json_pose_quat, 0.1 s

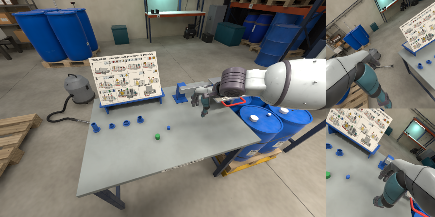R 629 -323 193, -2 0 -100, 100 3 -2, 64, tips 22 15 153, 33 100 155, 9 101 154. L 635 544 434, 0 0 -100, -100 -1 0, 119, tips 21 14 152, 30 -130 154, 6 -130 154. Base. Head -14 44. Camera 218 -20 647, 70 -18 -69, -24 -97 0
{"right": {"position": [0.629, -0.323, 0.193], "rotation": [0.006, -0.696, -0.718, 0.006], "gripper": 0.064, "thumb": [0.022, 0.015, 0.153], "index": [0.033, 0.100, 0.155], "middle": [0.009, 0.101, 0.154]}, "left": {"position": [0.635, 0.544, 0.434], "rotation": [0.001, -0.709, 0.705, -0.002], "gripper": 0.119, "thumb": [0.021, 0.014, 0.152], "index": [0.030, -0.130, 0.154], "middle": [0.006, -0.130, 0.154]}, "base": [0.000, 0.000, 0.000], "head": [-0.246, 0.766]}

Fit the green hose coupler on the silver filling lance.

{"right": {"position": [0.626, -0.273, 0.169], "rotation": [0.007, -0.696, -0.718, 0.005], "gripper": 0.065, "thumb": [0.021, 0.015, 0.153]}, "left": {"position": [0.635, 0.544, 0.433], "rotation": [0.001, -0.709, 0.705, -0.003], "thumb": [0.021, 0.013, 0.152]}, "base": [0.000, 0.000, 0.001]}
